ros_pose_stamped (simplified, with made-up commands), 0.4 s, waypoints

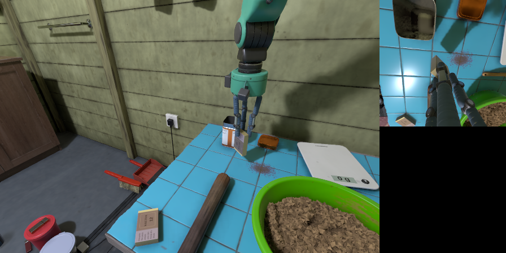R 787 224 132, 1 0 -100, 50 -86 0, 27. Camera 238 291 451, 86 18 -48, 18 -98 -5
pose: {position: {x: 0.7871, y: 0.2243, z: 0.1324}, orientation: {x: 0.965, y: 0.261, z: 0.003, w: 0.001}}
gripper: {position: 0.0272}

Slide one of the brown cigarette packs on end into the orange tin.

pose: {position: {x: 0.8231, y: 0.2323, z: 0.2114}, orientation: {x: 0.902, y: 0.431, z: 0.000, w: 0.000}}
gripper: {position: 0.0243}
